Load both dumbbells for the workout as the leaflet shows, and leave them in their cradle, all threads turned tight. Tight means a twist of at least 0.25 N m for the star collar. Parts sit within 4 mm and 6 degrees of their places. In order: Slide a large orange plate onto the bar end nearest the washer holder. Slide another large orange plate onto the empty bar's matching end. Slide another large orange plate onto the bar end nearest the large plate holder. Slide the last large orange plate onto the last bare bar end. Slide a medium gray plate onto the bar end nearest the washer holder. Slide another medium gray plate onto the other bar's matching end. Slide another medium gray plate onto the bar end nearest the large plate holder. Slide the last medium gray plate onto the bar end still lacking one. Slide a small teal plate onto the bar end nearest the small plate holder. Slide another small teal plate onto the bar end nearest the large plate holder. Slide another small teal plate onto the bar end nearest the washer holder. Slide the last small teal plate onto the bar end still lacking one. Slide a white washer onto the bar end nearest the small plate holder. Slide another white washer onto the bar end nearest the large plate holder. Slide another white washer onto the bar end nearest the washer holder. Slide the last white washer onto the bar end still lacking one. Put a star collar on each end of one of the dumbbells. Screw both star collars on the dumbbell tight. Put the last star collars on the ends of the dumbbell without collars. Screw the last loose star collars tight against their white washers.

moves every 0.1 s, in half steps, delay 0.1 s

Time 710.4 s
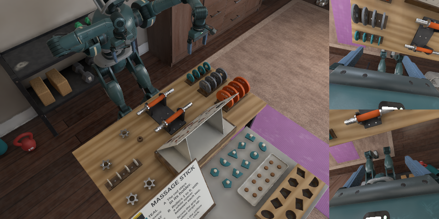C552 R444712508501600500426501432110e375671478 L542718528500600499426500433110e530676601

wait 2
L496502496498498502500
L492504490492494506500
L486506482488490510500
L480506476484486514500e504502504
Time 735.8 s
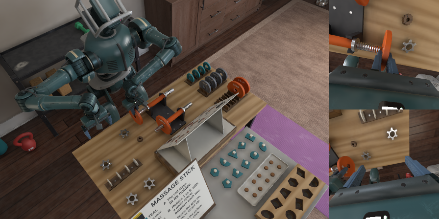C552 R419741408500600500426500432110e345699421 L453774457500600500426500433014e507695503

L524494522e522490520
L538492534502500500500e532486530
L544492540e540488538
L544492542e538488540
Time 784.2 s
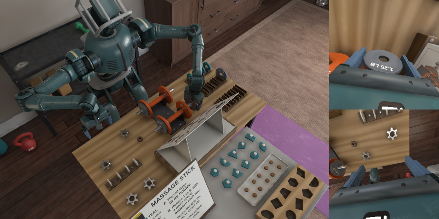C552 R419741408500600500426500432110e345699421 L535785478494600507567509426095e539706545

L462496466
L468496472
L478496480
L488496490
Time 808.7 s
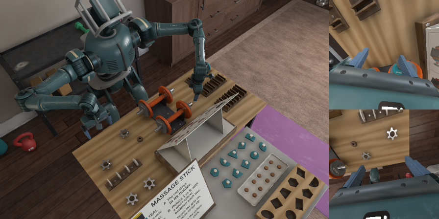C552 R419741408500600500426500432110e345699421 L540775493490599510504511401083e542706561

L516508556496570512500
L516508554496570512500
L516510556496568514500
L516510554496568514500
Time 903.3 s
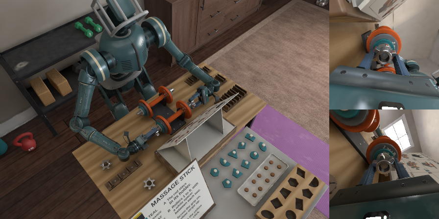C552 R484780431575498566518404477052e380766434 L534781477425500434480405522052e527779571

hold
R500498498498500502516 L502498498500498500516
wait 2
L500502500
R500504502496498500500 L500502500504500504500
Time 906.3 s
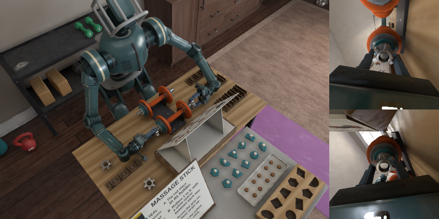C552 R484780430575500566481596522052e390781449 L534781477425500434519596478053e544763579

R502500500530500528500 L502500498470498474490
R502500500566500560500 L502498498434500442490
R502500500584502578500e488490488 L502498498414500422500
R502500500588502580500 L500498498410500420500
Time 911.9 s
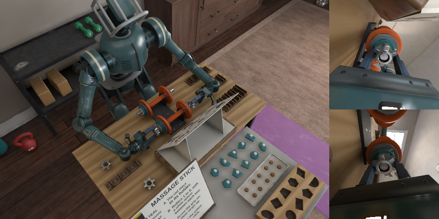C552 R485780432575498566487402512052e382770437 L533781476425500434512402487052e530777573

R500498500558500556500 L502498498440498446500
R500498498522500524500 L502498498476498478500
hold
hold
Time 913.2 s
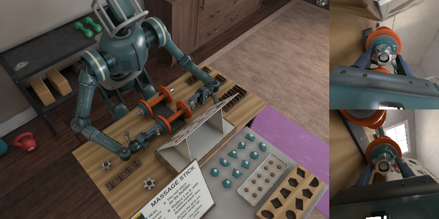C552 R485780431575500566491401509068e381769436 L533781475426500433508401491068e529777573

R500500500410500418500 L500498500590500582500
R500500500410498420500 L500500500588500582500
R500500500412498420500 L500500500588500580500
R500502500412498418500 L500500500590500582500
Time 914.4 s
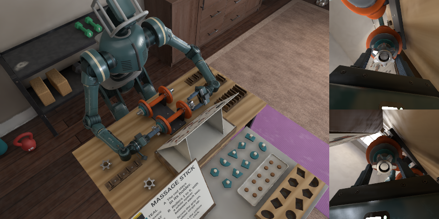C552 R485780432575500566477593527068e390781449 L533781475425500434524593473068e542764578

R500500500488500490460 L500500500512500512460
R500500500498500500460 L500500500502500502460
R500500500500500500460 L500500500500500500460
R500500500502500500460 L500500500500500498460
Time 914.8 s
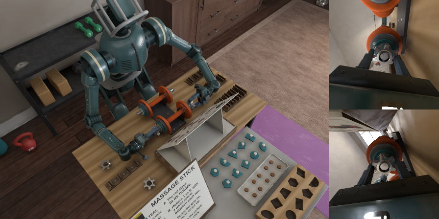C552 R485780432575500566481596522053e391781449 L533781475425500434519596478053e543763578

R500500500502500500490 L502500498498498498490
R500500500500500500490 L502500498498498498490
R500500500514500512490 L502500498486498486490
R502500500548500544500e496496494 L502500498452500456500
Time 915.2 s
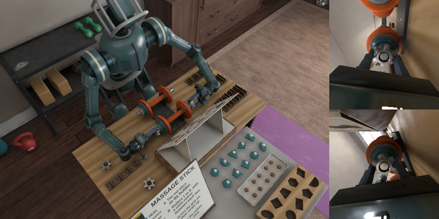C552 R485780432575500566480595523052e391781449 L533781475425500434520595477053e543763578

R502500500576500570500 L500500498424500430500
R502500500586502578500 L500498498412498420500
R502500500588502580500 L500498498410498420500
R502500500590502582500 L500498498410498418500
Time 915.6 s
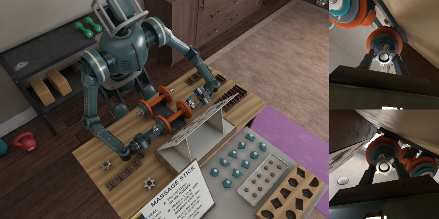C552 R485780432575499567442550565052e389779447 L533781475425500434558549435052e540767578

R502500500588502582500 L500498498410498418500e480520492
R502498500588502582500 L500498498410498418500
R502498500588502582500 L500498498410498420500
R502498500590502584500 L500498498410498418500
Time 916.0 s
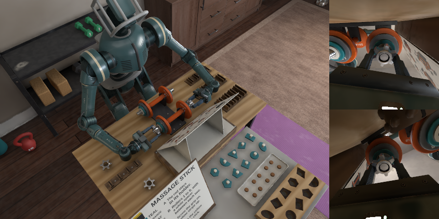C552 R485780432575499567441453565052e385775442 L533781475425500434559453434052e534773575

R502498500588502584500 L500498498410498418500
R500498500586502582500 L500498498410500420500e482516488
R500498500586502582500 L502498498410500418500
R502498500588500584500 L502498498410500418500
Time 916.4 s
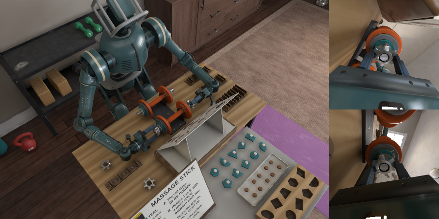C552 R486780432575498566480404521052e382771438 L532781475425500434519404479052e530777573

R500498500574500572500 L502498498424498432500
R500498498538500540500 L502498498458498462500
R500498498510500514516 L502498498486498488516
hold
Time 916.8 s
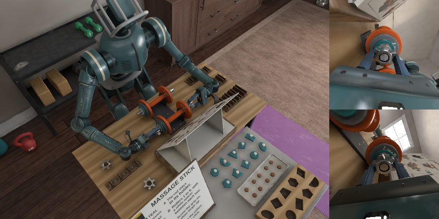C552 R486780432575498566518404477052e381767435 L532781475425500434481404522052e527779571

hold
L500502500502500500500
R500502502484500488500 L498502500514500512500
R500502502452500456500 L498500500548500544500
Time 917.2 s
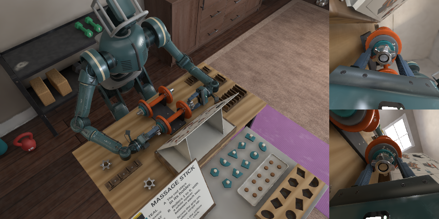C552 R486779432575500566516403482068e380767434 L533780475426500433484403519068e527779571

R500502502424498432500 L500500500576500570500
R500502500414498422500 L502500500586500578500e526480516
R500500500412498420500 L500502500588500580500
R500502500410500418500 L500500502590500582500
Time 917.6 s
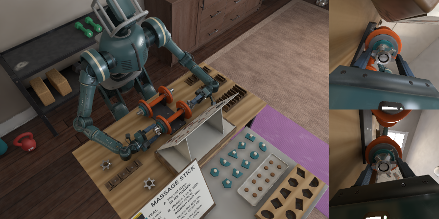C552 R486780432575500566464416540068e383772439 L533781475426500433536416460068e531776574

R500500500410500418500 L500500502590500582500
R500500500412498420500 L500500500588500580500
R500500500412498420500 L500500500588500582500
R500500500412500420500 L500500500588500582500e524476510
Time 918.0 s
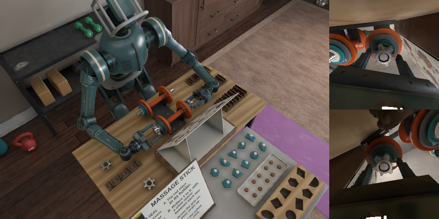C552 R486780432575499566434490574068e386776443 L532781475426500433566489426068e535772576

R500500502410500418500 L500500500590500582500
R500500502410498420500 L500500500588500580500
R502500500410498420500 L500500500590500582500
R500500500412498420500 L500500500590500580500
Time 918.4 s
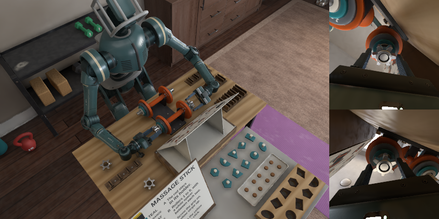C552 R486780432575500566454572552068e389780447 L532781475426499433546572448068e540767578

R500500500424498430500 L500500500576500568500
R500500500460500462500 L500500500540500536500
R500500500488500488460 L502500500512500512460
R500500500498500500460 L500500500502500502460
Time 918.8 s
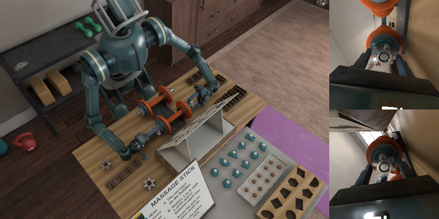C552 R486780432575499566481596522067e391781449 L533781475426500433519596478065e543764578

R500500500500500502460e504502504 L500500500500500500460
R500500500500500500460 L500500500500500498460
R502500500500500500490 L500502500500500498490
R502500500500500500490 L502498498498500500490
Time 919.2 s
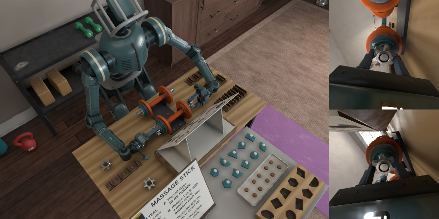C552 R486780432575500566481596522052e392781450 L532781475425500434519596478053e543764578

R502500500514500512490 L502498498486500488490
R502500500548500544500 L500498498452500456490
R502500500578502570500 L500498498422500430500e486518498
R502500500588502580500 L500498498410500418500
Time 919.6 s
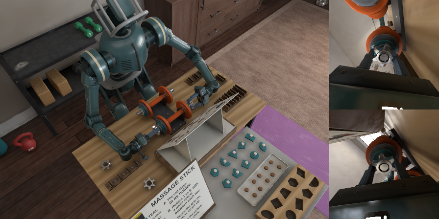C552 R486780432575499567457575549052e390780448 L532781475425500434543576451052e541766578

R502500500590502582500 L500498498408500418500
R502500500590502582500 L500498498410500420500
R502500500588502582500 L500498498410500420500
R502500500588502584500 L500498498410500418500e480518490
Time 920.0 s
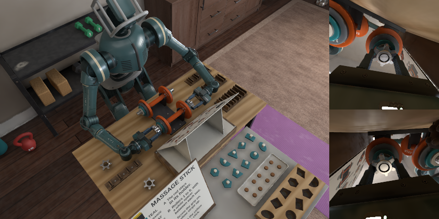C552 R486780432574499567433496574052e387777444 L532781475425500434566495425052e536772576

R502500500588502584500 L502498498410500418500
R502498500588502582500 L502498498410500420500
R502498500588502582500 L502498498410500420500
R502498500586502582500 L502498498410500420500
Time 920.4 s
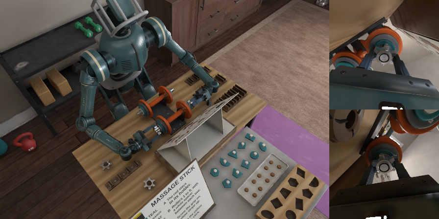C552 R486780432575498567454426549052e384774441 L532781475425500434545426450052e532775574

R502498500588502584500 L502498498410500418500e482514488
R502498500586502584500 L502498498410498418500
R502498500572500570500 L502498498424498432500
R500498500538500540500 L502498498458500462500
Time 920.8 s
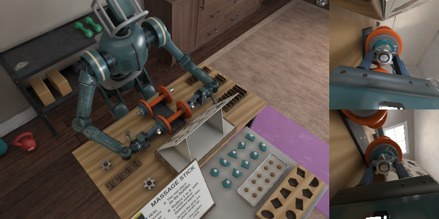C552 R486780433575498566508401488052e382769436 L532781474425500434491401511052e528779571

hold
R500498500500500504500
L502498498500498500500
hold
hold
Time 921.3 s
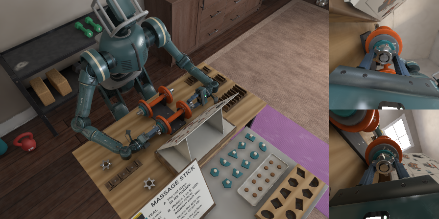C552 R486780433575498566518404477052e381768435 L532781474425500434480405523052e526779570

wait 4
R500498500498498502516 L502498498500498500516
hold
R500502500
hold
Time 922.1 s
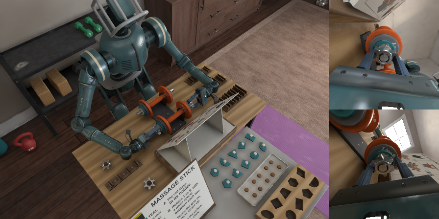C552 R486779433575499566519404477068e381767435 L532781474425500434480405523053e526779570

hold
hold
R500500500496500498500 L500502500504500504500
R500500500470500472500 L500502500532500528500
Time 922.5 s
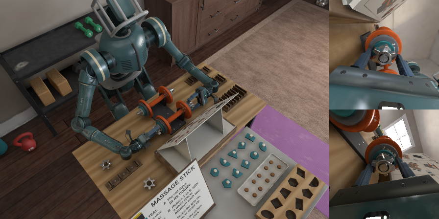C552 R486780433575500567519404479068e381767435 L532781474426500433481404522068e526779570

R500500500436500442500 L500500500566500558500
R500502500416500424500 L500500502584500576500
R500500500410498420500 L500500502588500582500e524480516
R500500500410498418500 L500500500590500582500
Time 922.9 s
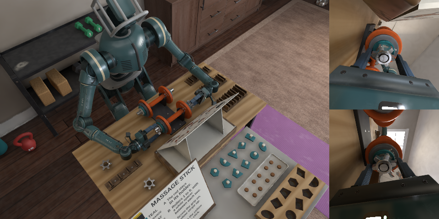C552 R486780432575500566477406526068e382770437 L532781474426500433523406475068e529778572

R500500500412498418500 L500498500588500580500
R500500502410500418500 L500500500590500582500
R500500502410500418500 L500500500590500582500
R500500500410498418500 L500500500590500582500
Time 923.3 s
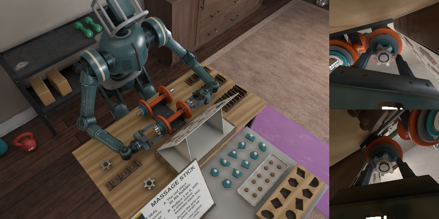C552 R486780433575500566437468571068e385775442 L532781474425500433563468429068e534773575

R500500500410498420500 L500500500590500582500e526476512
R500500500412498420500 L500500500588500580500
R500500500410498418500 L500500500590500582500
R502500500410498418500 L500500500590500582500
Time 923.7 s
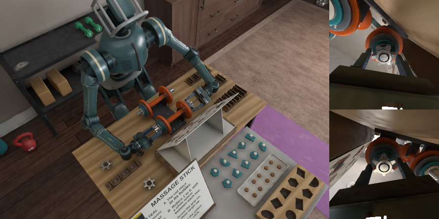C552 R486780432575500566449564558068e389780447 L532781474425499434551563442068e540768577

R502500500414498420500 L502500500588500578500
R500500500442500446500 L500500500560500552500
R500500500476500478460 L500500500524500522460
R500500500496500496460 L498500500504500504460
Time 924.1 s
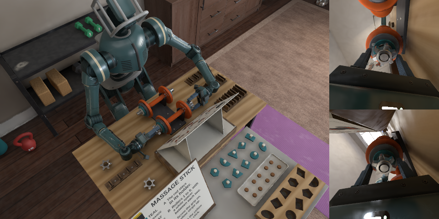C552 R486780433575499566481596522068e391781450 L532781474425500434519596478067e543764578

R500500500500500500460 L500500500500500500460
R500500500500500502460 L500500500500500500460
R500500500500500502490 L502500500500498500490
R500500500500500500490 L502500500498498498490
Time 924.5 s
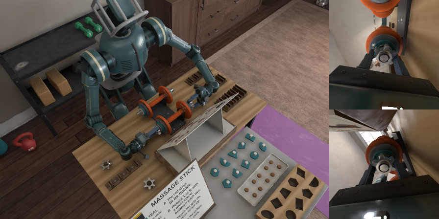C552 R486780433575499566481596522053e391781450 L532781474425500434519596478052e543764578

R500500500502500502490e506502504 L502500500496500496490
R500500500530500528500 L502500498470500472490
R502500500566500560500 L502498498434498442500
R502500500584500578500 L502498498414498422500e484520496
